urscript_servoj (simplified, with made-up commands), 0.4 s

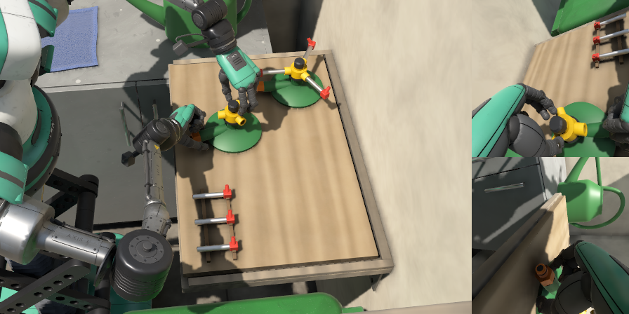R joints 83 23 -100 115 27 -44 5, 417 138 39, 66 10 -74, -14 99 1, 25, tips 15 19 124, 15 75 126, 6 44 74, -10 40 66, -21 39 60. L joints 79 63 -71 109 88 -59 -7, 501 173 118, 0 1 -100, -63 77 0, 35, tips 15 -22 124, 24 -72 126, 6 -72 125, -10 -41 63, -21 -39 59. Torso joints 263. Base. Camera 436 -788 1191, 4 60 -80, 100 -6 1
right: servoj([1.4403, 0.3964, -1.7525, 2.0028, 0.4643, -0.7686, 0.0867])
right: rq_move(188)
right: set_thumb([0.015, 0.019, 0.124])
right: set_index([0.015, 0.075, 0.126])
right: set_middle([0.006, 0.044, 0.074])
right: set_ring([-0.010, 0.040, 0.066])
right: set_little([-0.021, 0.039, 0.060])
left: servoj([1.3766, 1.1046, -1.2467, 1.9061, 1.5357, -1.0290, -0.1290])
left: rq_move(163)
left: set_thumb([0.015, -0.022, 0.124])
left: set_index([0.024, -0.072, 0.126])
left: set_middle([0.006, -0.072, 0.125])
left: set_ring([-0.010, -0.041, 0.063])
left: set_little([-0.021, -0.039, 0.059])
set_torso([0.263])
set_base([0.000, 0.000, 0.0000])

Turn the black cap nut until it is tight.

right: rq_move(189)
right: set_ring([-0.010, 0.040, 0.067])
right: set_little([-0.021, 0.039, 0.059])
left: servoj([1.3884, 1.0529, -1.2854, 2.1255, 0.9237, -1.3244, 1.0321])
left: rq_move(161)
left: set_ring([-0.010, -0.041, 0.065])
set_base([0.000, 0.000, -0.0001])
